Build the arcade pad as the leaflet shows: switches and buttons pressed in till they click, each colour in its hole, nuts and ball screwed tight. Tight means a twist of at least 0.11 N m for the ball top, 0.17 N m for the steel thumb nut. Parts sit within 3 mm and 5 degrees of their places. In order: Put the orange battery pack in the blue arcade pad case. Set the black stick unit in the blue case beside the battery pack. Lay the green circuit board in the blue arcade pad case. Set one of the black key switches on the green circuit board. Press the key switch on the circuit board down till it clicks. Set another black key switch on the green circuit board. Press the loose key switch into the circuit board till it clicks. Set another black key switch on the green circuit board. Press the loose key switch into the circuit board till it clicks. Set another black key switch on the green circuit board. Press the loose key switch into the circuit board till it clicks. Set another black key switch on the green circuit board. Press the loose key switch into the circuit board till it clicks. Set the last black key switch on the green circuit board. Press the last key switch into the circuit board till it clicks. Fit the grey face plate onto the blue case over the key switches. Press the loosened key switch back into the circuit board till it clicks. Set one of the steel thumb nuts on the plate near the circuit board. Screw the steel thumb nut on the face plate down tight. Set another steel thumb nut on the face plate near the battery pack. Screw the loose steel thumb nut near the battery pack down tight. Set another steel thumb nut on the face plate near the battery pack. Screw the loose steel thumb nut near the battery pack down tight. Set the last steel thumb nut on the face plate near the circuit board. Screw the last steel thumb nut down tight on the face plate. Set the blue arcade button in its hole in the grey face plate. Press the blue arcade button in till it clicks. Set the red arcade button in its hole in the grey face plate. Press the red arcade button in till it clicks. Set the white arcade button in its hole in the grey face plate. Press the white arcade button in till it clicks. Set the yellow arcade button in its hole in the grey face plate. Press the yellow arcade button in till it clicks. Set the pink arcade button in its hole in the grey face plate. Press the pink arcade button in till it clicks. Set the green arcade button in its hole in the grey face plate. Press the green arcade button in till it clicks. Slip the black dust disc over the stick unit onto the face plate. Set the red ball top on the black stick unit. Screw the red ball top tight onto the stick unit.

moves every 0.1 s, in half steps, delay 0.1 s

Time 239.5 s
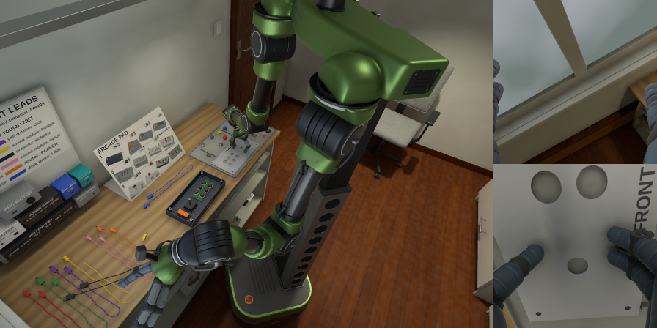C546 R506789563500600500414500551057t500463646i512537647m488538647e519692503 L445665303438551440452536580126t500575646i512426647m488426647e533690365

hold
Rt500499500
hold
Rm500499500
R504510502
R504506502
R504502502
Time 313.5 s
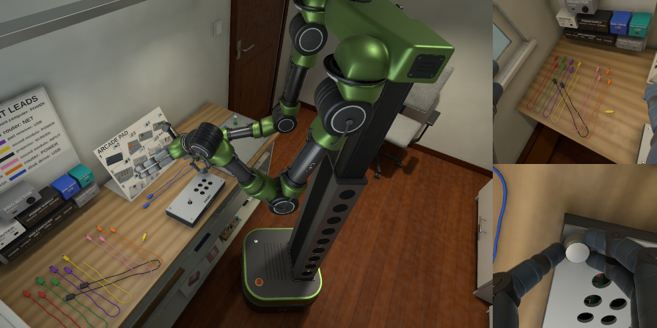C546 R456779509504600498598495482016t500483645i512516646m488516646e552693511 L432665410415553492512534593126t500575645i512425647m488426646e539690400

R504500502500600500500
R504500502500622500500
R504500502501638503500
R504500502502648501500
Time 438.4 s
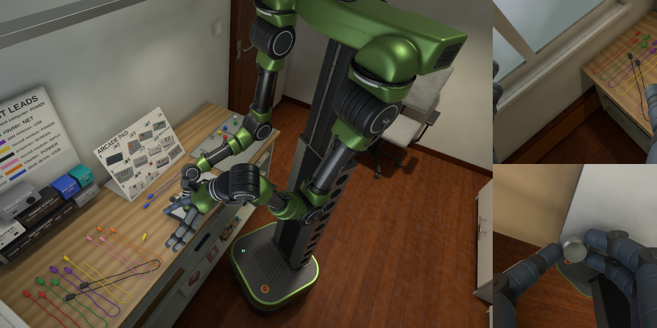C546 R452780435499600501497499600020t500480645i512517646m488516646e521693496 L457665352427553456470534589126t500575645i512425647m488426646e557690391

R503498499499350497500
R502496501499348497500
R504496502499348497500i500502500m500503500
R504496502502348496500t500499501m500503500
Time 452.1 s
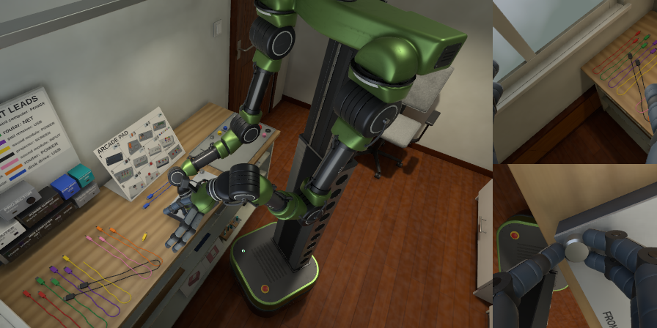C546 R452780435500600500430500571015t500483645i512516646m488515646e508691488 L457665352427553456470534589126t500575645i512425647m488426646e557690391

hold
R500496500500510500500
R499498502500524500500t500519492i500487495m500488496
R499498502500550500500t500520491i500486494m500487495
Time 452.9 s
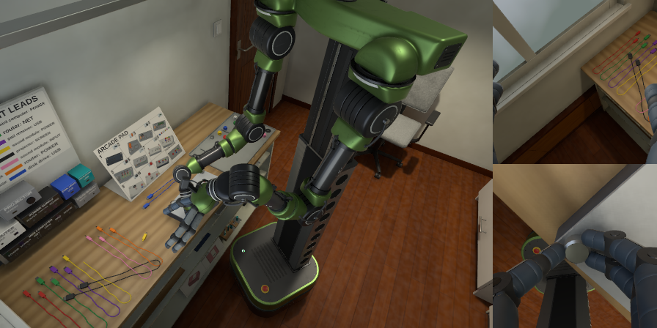C546 R452780435500600501465499593014t500484645i512514645m488516646e513692492 L457665352427553456470534589126t500575645i512425647m488426646e557690391

R501498503499604502500
R504498502497576501500m500485494
R505498503497544501500i500489496
Ri500491496m500482493
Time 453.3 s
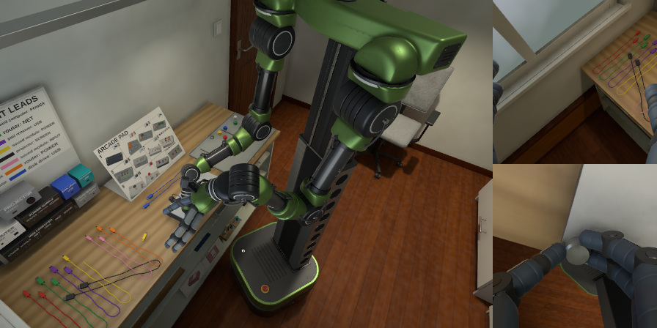C546 R451780435500600500514500599014t500484644i512512645m488518646e521693496 L457665352428553456470534589126t500575645i512425647m488426646e557690391

hold
hold
R508498502500502500500
hold
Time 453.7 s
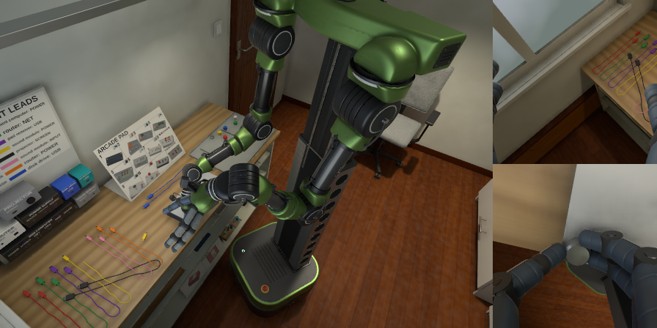C546 R451780435500600500518500598014t500484644i512512645m488518646e522693497 L457665353427553456470534589126t500575645i512425647m488426646e557690391

Rt500514494i500494498m500486495
Rt500505498i500498499m500495498
R508496502t500499500i500501500m500501500
Rt500498500i500502500m500502500
R508492502t500498500i500503500m500502500
R505478503m500502500
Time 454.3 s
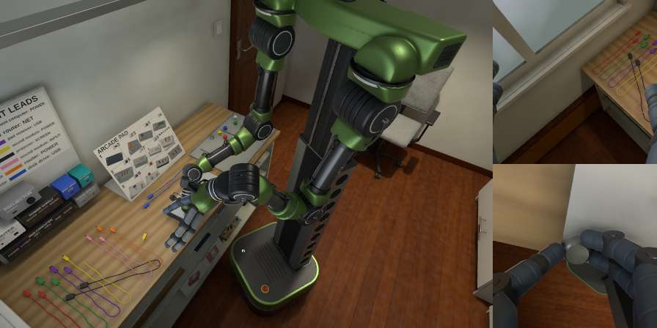C546 R451780435500600500519500598018t500482645i512514645m488520647e523693497 L457665353427553456470534589126t500575645i512425647m488426646e557690391

R506460507500494500500m500501500
R499440530500476500500i500500499
R493432561500454500500t500499500i500503500
R486448600500426500500t500498501i500504501
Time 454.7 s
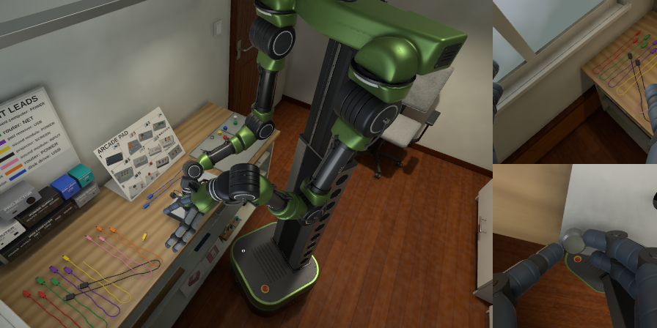C546 R452775436500600500516500599020t500481645i512516645m488521647e524693498 L457665352427553456470534589126t500575645i512425647m488426646e557690391

R484472627501404498500i500504502
R482492644501388498500i500503501
R482502651502382501500t500499500
R483506653503380508500t500499500
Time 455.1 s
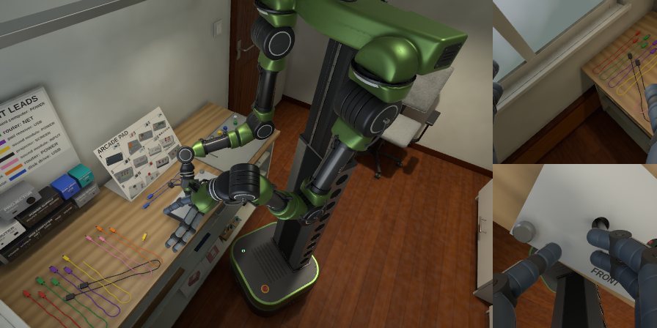C546 R449769453499600500471500596024t500479646i512519646m488521647e524693498 L457665353427553456470534589126t500575645i512425647m488426646e557690391

R484508654505380518500
R486508655509382524500
R487506653514382527500
R487506653518382518500
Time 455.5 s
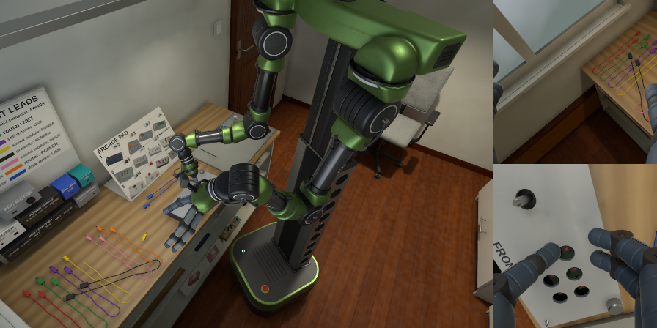C546 R445770477490600499420493559025t500478646i512520646m488521647e520693498 L457665353427553456470534589126t500575645i512425647m488426646e557690391

R485508652523380508500
R482508655523380493500
R480508654520380481500
R479508656517382473500
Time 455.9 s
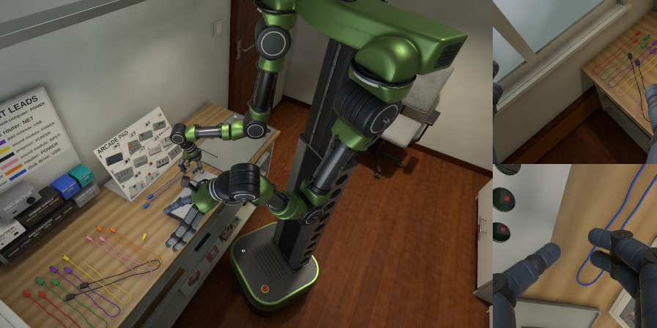C546 R442771501482598498402482498026t500478646i512520646m488521647e518693499 L457665353427553456470534589126t500575645i512425647m488426646e557690391

R480506654512382470500
R483506649509388476500
R487504635507396486500
R492502611505414494500
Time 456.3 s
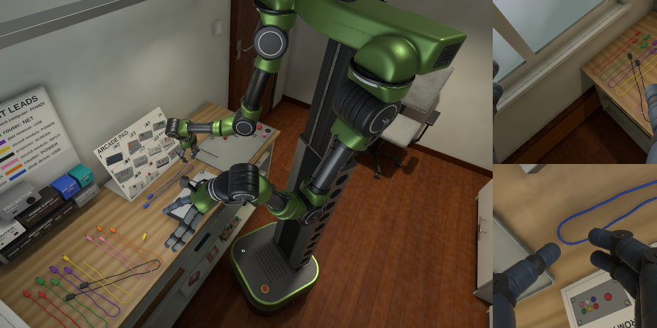C546 R438773525497600498421496439026t500478646i512520646m488521647e508691502 L457665353427553456470534589126t500575645i512425647m488426646e557690391

R496502584505434498500
R498500552504458500500
hold
R499500511
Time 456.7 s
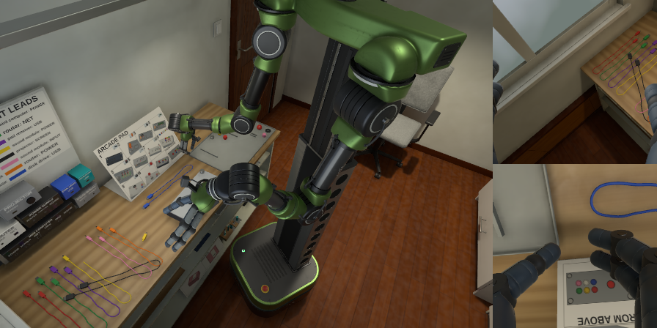C546 R437773540500600499450499413026t500478646i512520646m488521647e508691504 L457665353427553456470534589126t500575645i512425647m488426646e557690391

hold
hold
hold
hold
B495497502
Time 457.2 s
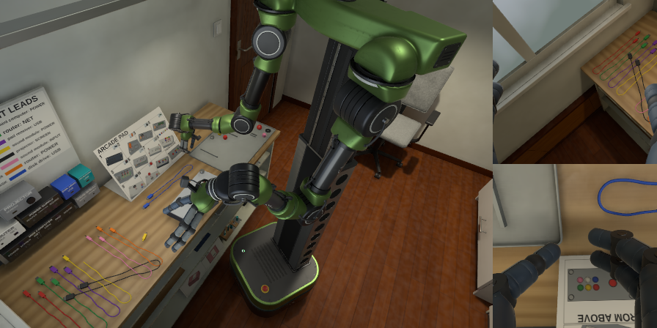C546 R437774542500600500454500411026t500478646i512520646m488521647e508691504 L457665353427553456470534589126t500575645i512425647m488426646e557690391

B487493505
B476487509
B467482513
B459478516
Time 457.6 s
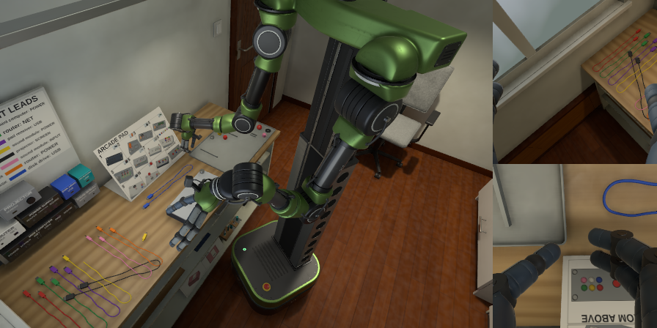C546 R438774544500600500455500411026t500478646i512520646m488521647e511691508 L461666354428553455469534589126t500575645i512425647m488426646e561690395

B452474519
B446470521
B443468523
B441467524
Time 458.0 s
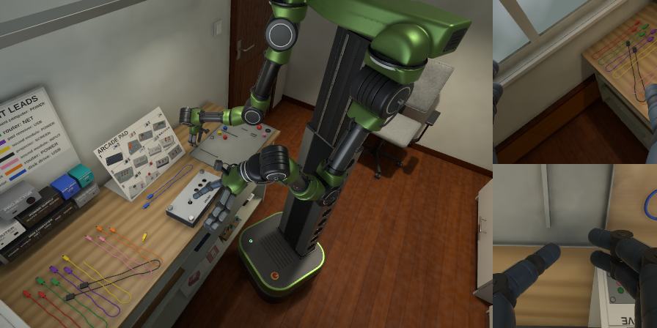C546 R447773556500600500460500408026t500478646i512520646m488521647e520691523 L480665369431553451464534587126t500575645i512425647m488426646e577690414

B440466524
B440467524
B443468523
B447471521
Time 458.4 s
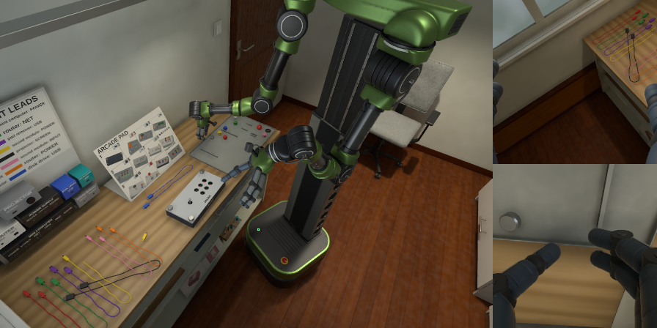C546 R455774572500600500466500406026t500478646i512520646m488521647e531691544 L501665387434553446458534584126t500575645i512425647m488426646e595690439

B453474519
B459478516
B468482513
B477487509
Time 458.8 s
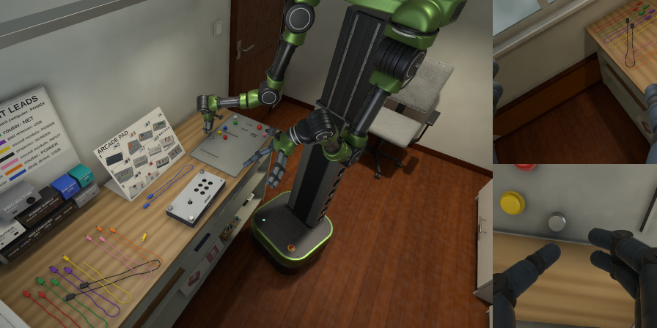C546 R462774585500600499472499404026t500478646i512520646m488521647e538691561 L518665404437552442453534582126t500575645i512425647m488426646e609690460

B487493505
hold
hold
hold
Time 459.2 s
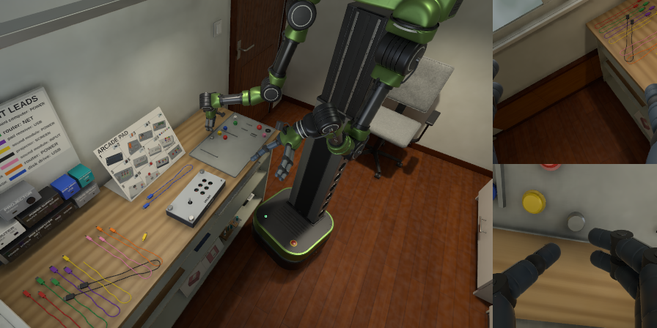C546 R463774590500600499474499404026t500478646i512520646m488521647e541691567 L523665410438552441452534581126t500575645i512425647m488426646e613690467

hold
hold
hold
hold
